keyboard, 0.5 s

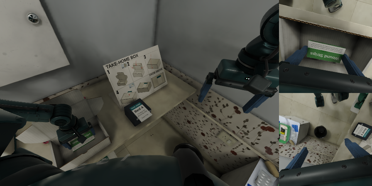R 244 269 223, 0 100 0, -94 0 33, 110. L -274 563 240, -1 100 1, -81 0 -59, 103. Base. Head 19 46. Camera 633, 0 72 70, 100 0 0

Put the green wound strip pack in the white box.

L> a5 f39 s4 l1 x5
